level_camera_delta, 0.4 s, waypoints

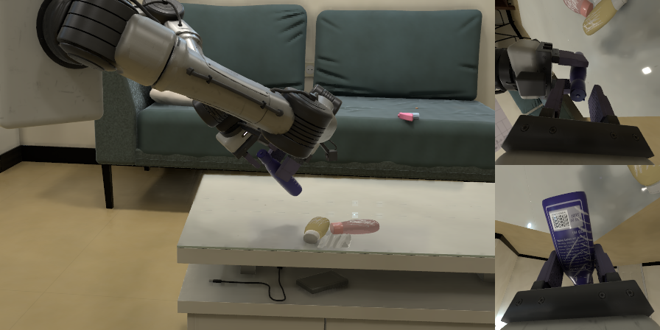R 76 369 1435, -55 83 -11, 46 19 -87, 51. L 37 325 1405, 57 68 45, -68 70 -21, 42. Base. Camera 509, 1 24 97, 100 -2 0

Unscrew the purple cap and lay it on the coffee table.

R500500500500500500490 L504505504500500500500
